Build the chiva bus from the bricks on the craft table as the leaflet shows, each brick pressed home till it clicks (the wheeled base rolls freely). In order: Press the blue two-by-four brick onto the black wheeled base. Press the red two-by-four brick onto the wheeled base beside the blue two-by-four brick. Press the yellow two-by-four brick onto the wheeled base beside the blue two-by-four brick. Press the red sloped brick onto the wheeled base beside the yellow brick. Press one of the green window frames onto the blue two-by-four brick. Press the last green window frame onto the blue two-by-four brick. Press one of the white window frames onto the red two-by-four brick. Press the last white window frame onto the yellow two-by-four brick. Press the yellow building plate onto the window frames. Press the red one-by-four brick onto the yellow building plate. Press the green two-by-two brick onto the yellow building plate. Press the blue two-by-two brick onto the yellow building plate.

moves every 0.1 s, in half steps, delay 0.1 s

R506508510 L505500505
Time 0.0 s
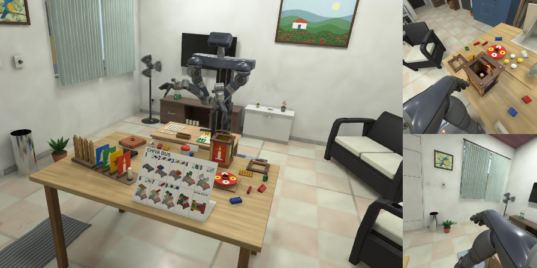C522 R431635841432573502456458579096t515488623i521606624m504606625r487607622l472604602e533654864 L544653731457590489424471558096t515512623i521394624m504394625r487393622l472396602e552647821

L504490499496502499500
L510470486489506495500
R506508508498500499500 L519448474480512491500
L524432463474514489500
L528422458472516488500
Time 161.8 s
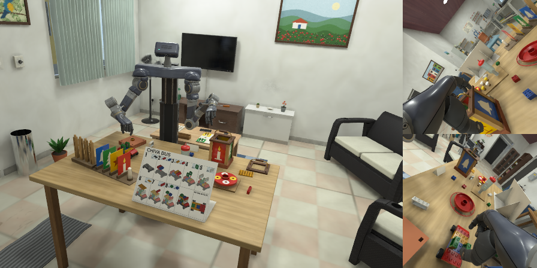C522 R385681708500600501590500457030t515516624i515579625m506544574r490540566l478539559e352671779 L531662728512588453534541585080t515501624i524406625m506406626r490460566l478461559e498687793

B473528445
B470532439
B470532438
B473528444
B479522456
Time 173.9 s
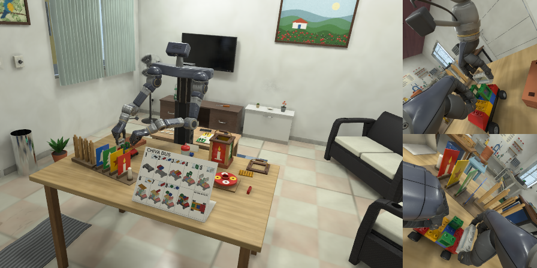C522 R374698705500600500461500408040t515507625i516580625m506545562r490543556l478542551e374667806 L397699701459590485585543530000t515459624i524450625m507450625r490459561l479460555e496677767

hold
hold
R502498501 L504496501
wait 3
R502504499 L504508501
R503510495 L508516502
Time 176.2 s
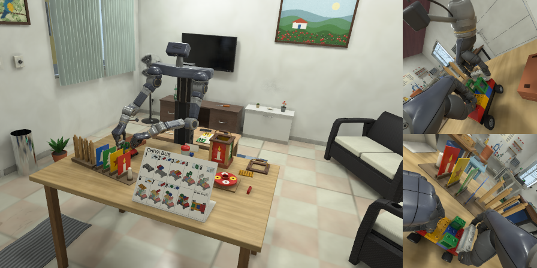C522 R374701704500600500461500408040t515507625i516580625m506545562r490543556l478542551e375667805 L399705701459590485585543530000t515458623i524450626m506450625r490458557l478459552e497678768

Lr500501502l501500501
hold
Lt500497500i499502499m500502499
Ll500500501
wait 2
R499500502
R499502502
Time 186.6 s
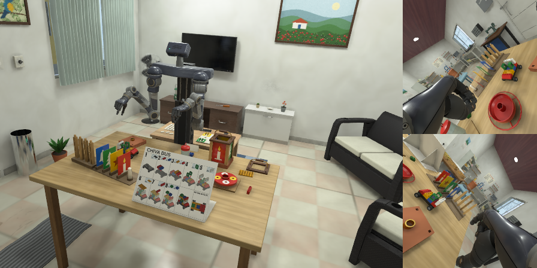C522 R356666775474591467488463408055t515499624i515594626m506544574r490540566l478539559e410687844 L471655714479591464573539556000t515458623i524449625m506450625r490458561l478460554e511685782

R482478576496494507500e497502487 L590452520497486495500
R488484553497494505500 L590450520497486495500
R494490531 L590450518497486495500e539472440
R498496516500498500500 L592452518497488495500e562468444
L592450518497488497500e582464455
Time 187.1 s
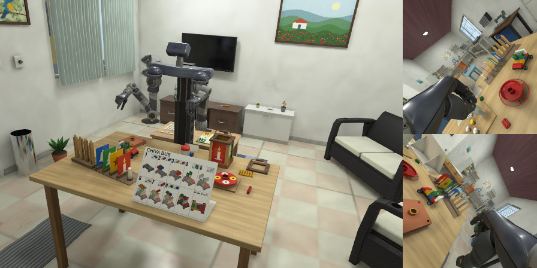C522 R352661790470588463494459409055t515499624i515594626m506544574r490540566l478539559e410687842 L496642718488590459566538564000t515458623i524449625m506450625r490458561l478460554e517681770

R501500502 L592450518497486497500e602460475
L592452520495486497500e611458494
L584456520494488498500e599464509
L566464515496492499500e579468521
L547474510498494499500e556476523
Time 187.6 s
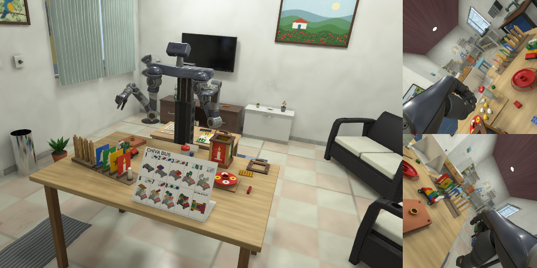C522 R352661790470588463494459409055t515499624i515594626m506544574r490540566l478539559e409687842 L520630723495588453559540570000t515458623i524449625m506450625r490458561l478460554e543670765

L527486507498496499500e534488519
L511492505498498499500e518494511
L503496503
hold
hold
hold
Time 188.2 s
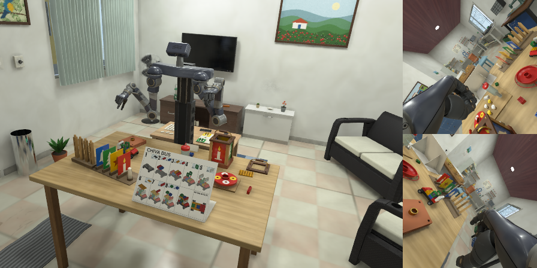C522 R352661790470588463495460409055t515499624i515594626m506544574r490540566l478539559e409687842 L525627723496588452557541571000t515458623i524449625m506450625r490458561l478460554e552667769

hold
R497500503 L499500504
hold
R499500504 L499500504
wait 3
B500503500
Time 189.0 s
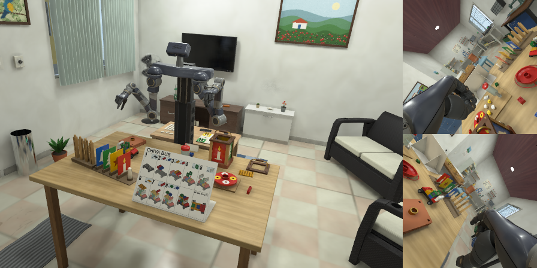C522 R352662790470588463495460409055t515499624i515594626m506544574r490540566l478539559e409687842 L525627724496588452557541571000t515458623i524449625m506450625r490458561l478460554e552667769

B499507499
B498512499
B498517499
B497522498
B496527497
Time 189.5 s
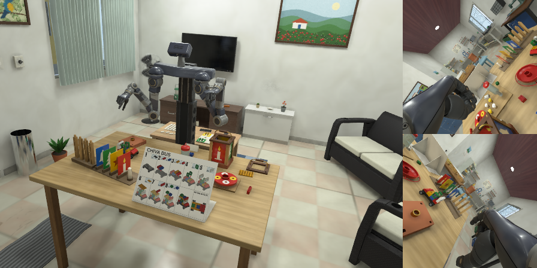C522 R356662790471588463494459409055t515499624i515594626m506544574r490540566l478539559e414687841 L529627723496588452558541571000t515458623i524449625m506450625r490458561l478460554e557667767

B496532497
B496536497
B495540497
L502500501 B494544496
B494548496
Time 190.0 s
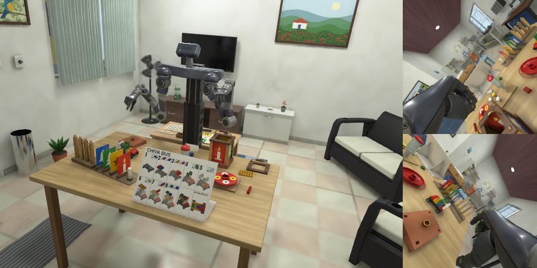C522 R374662786470588463493460409055t515499624i515594626m506544574r490540566l478539559e432687837 L546627717496588452558541570000t515458623i524449625m506450625r490458561l478460554e574667762

B493551496
B493555495
B493558495
B492561495
B492563495
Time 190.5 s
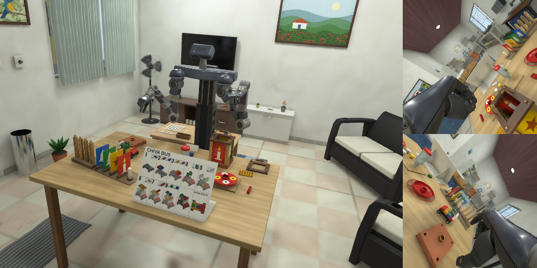C522 R401662781469588464492459409055t515499624i515594626m506544574r490540566l478539559e461687831 L572627709495588453560541569000t515458623i524449625m506450625r490458561l478460554e601667753

B492565494
B492567494
B491568494
B491569494
B491570493
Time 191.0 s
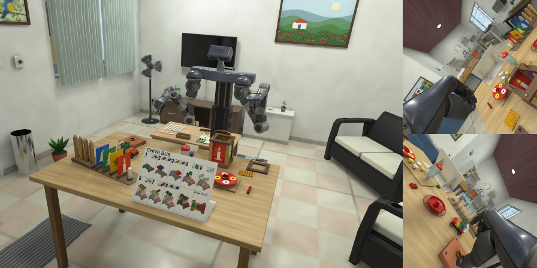C522 R436662773469588464490460409055t515499624i515594626m506544574r490540566l478539559e496687822 L605627698494588453561541568000t515458623i524449625m506450625r490458561l478460554e635667741

B490571492
B489571493
B489570493
B489569493
B490568493
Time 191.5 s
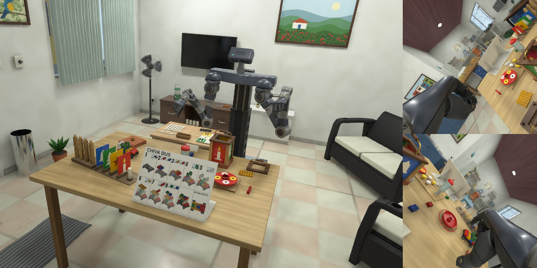C522 R473661764468588465488460409055t515499624i515594626m506544574r490540566l478539559e534687812 L641627684493588453563541567000t515458623i524449625m506450625r490458561l478460554e672667727

B490567494
B491566494
B492564495
B493561495
B493558495
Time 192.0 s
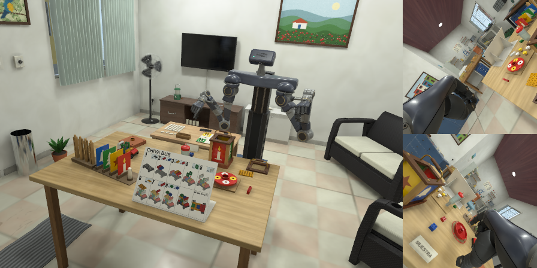C522 R508661755466588466485460410055t515499624i515594626m506544574r490540566l478539559e570687802 L674627671492588453564541565000t515458623i524449625m506450625r490458561l478460554e706666714

B493556495
B494553496
B495549496
B495545497
B495541497
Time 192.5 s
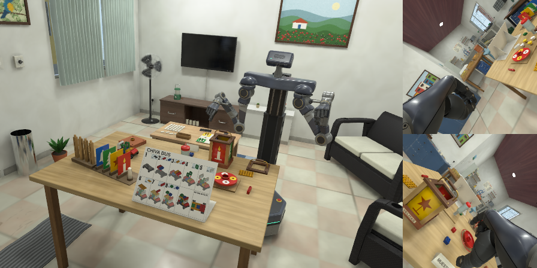C522 R536661748466588467484459410055t515499624i515594626m506544574r490540566l478539559e599687793 L700627660491588453565541564000t515458623i524449625m506450625r490458561l478460554e733666702

B496537497
B496532497
B497528498
B497523498
B498517499
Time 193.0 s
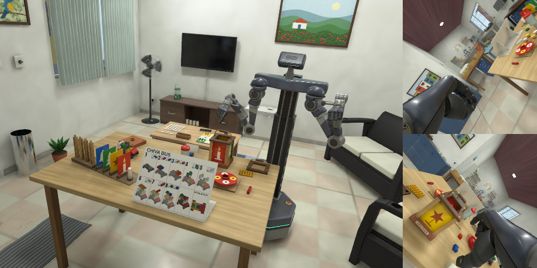C522 R554661742466588467482459410055t515499624i515594626m506544574r490540566l478539559e618687786 L717627653490588453566541563000t515458623i524449625m506450625r490458561l478460554e751666694

B498512500
B500508500
B501505499
B501505496
B501509490
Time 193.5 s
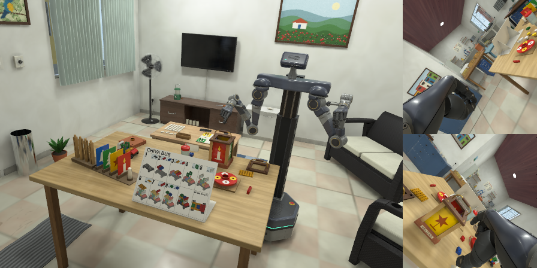C522 R560661740466588467482460410055t515499624i515594626m506544574r490540566l478539559e624687784 L723627650490588454566541563000t515458623i524449625m506450625r490458561l478460554e755667692

B501515481
B502521473
B503528466
B504534459
B505540452
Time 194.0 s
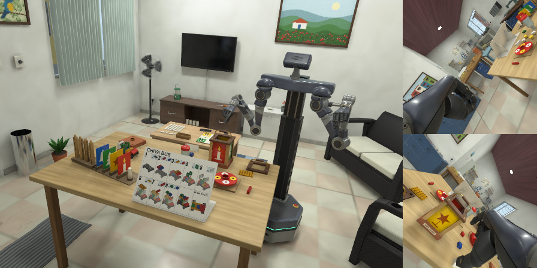C522 R565662746463588470475459412055t515499624i515594626m506544574r490540566l478539559e633687783 L720627643486588454571541557000t515458623i524449625m506450625r490458561l478460554e756667681

B506544446
B507548440
B508552435
B509557430
B509560426
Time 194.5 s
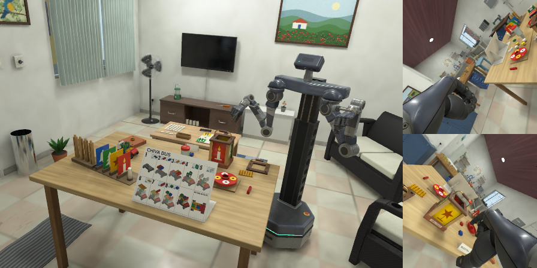C522 R582662755458588478457459420055t515499624i515594626m506544574r490540566l478539559e656687778 L711627622477588458582541540000t515458623i524449625m506450625r490458561l478460554e755667651

B510562423
B510563422
B510565420
B510565419
B511565419
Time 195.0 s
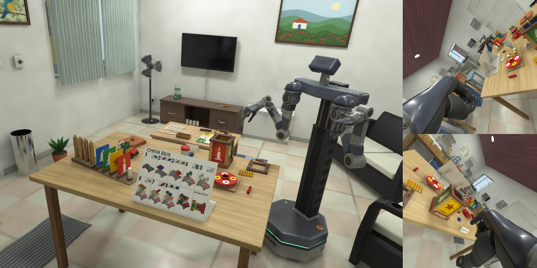C522 R608662762453588492435459436055t515499624i515594626m506544574r490540566l478539559e685687762 L692627596465588467590541515000t515458623i524449625m506450625r490458561l478460554e742667612

B511565420
B510564421
B510561424
B509559427
B508556431
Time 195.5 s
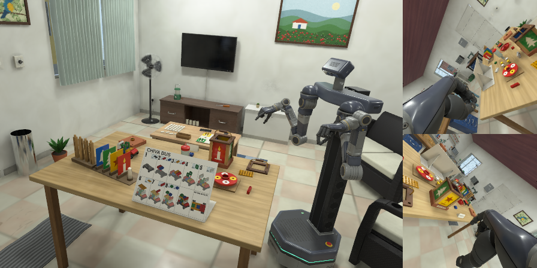C522 R635661761453588507419459459055t515499624i515594626m506544574r490540566l478539559e709687738 L665627577457588479590541487000t515458623i524449625m506450625r490458561l478460554e717667577

B508552435
B507547441
B506543447
B505538453
B504533460
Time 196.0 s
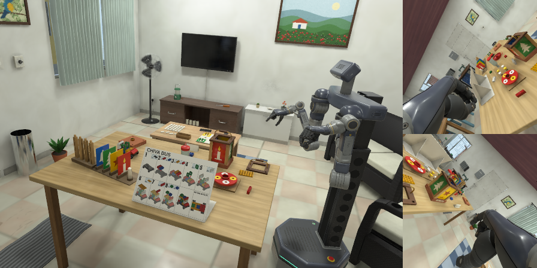C522 R655661754456588518411460479055t515499624i515594626m506544574r490540566l478539559e721687714 L640627569453588490584541465000t515458623i524449625m506450625r490458561l478460554e691667556

B503526467
B502520475
B501514483
B501508491
B502504496
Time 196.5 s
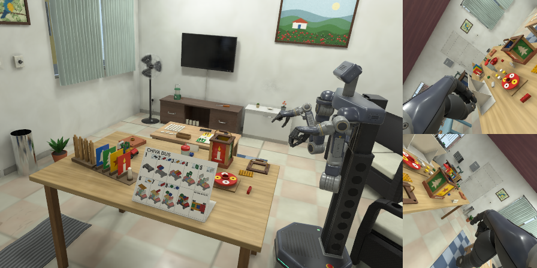C522 R664662750458588523409460490055t515499624i515594626m506544574r490540566l478539559e725687702 L628627568453588496580541456000t515458623i524449625m506450625r490458561l478460554e677667549

B506507496
B513516493
B521525489
B527533486
B533539483
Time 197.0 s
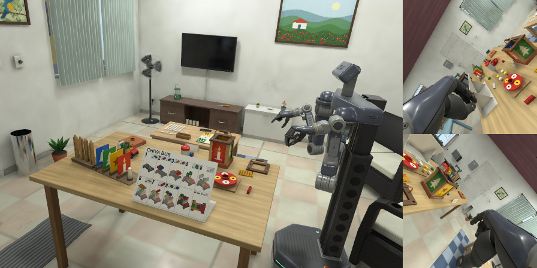C522 R662662747458588524409459493055t515499624i515594626m506544574r490540566l478539559e720687696 L621626566452588496578541453000t515458623i524449625m506450625r490458561l478460554e668667544

B537544480
B540547478
B541548478
B541548478
B540546479
